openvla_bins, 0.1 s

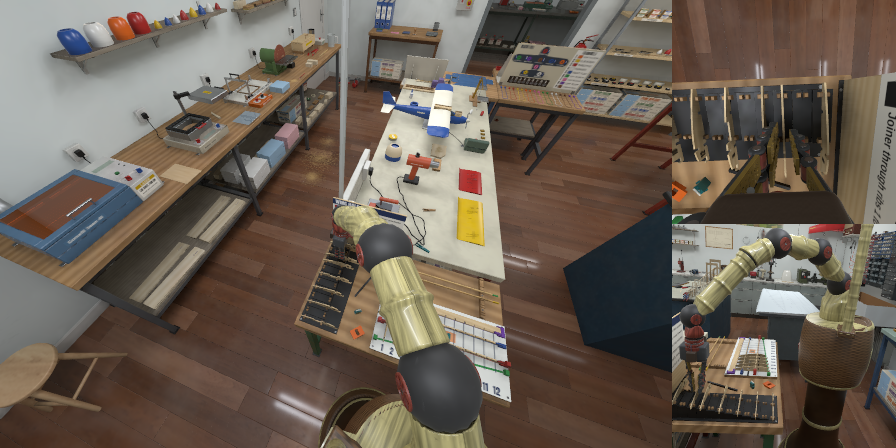R 24 140 1091, 0 62 78, 33 -74 58, 17. Base. Camera 1039, 0 -62 -79

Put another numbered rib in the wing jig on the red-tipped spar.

128 130 130 128 128 128 33 128 128 128
